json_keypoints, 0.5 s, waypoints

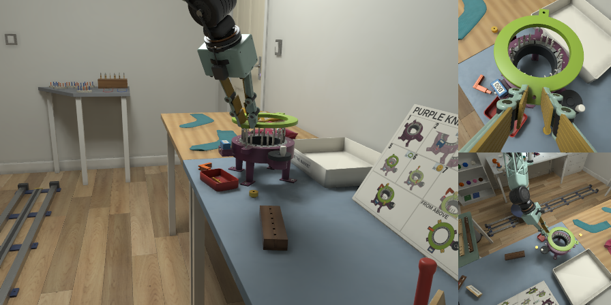R 1031 -161 966, 37 34 -86, 69 -72 1, 25. Camera 707 -1201 1177, 25 93 -28, 97 -25 2
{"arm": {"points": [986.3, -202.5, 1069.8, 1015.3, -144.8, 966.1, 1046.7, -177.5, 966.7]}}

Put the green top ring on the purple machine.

{"arm": {"points": [986.6, -202.3, 1058.5, 1018.9, -146.7, 955.8, 1042.8, -170.8, 955.9]}}
